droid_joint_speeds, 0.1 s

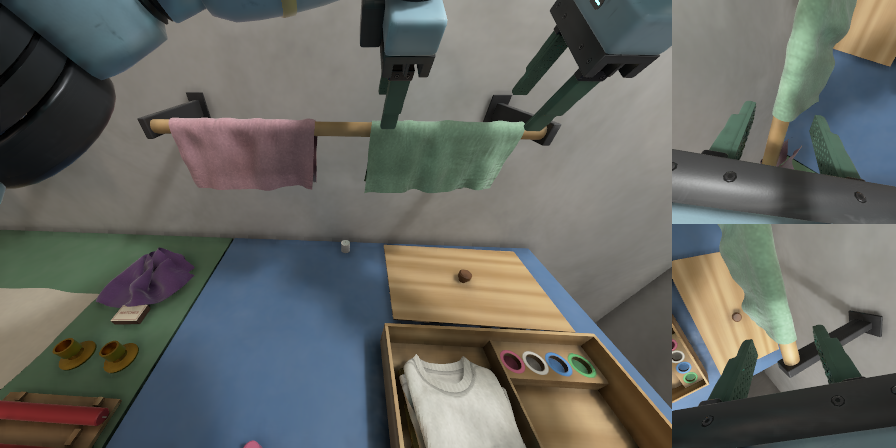R joints 153 45 -81 92 -88 101 -39, 555 -264 424, 50 -2 -86, 86 -5 50, 57. L joints 152 -5 -80 58 87 -98 -28, 566 -72 423, 51 -3 -86, -86 3 -51, 56. Torso joints 367. Base. Head 0 38. Camera 215 0 481, 79 0 -61, 0 -100 0

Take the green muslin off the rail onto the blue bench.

[-0.05, -0.09, -0.03, -0.21, 0.06, 0.06, -0.10, 0.51, -0.02, -0.14, -0.04, -0.29, 0.00, -0.04, -0.18, 0.52, 0.000, 0.000, 0.000, 0.00, 0.00, 0.00]
